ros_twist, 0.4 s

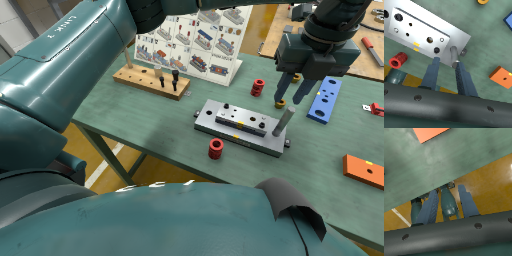R 309 -267 146, 0 0 -100, -23 -97 0, 36. L 445 -44 152, 2 1 -100, 26 -97 0, 29. Base. Head 24 52. Camera 98 30 410, 56 25 -79, 41 -91 0

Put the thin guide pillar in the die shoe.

right_twist: {linear: {x: 0.000, y: 0.000, z: 0.000}, angular: {x: 0.00, y: 0.00, z: 0.00}}
right_gripper: {position: 0.036}
left_twist: {linear: {x: 0.042, y: 0.225, z: 0.037}, angular: {x: 0.00, y: 0.02, z: 0.10}}
left_gripper: {position: 0.032}
cmd_vel: {linear: {x: 0.000, y: 0.000}, angular: {z: 0.000}}
head: {pan: 0.00, tilt: 0.00}
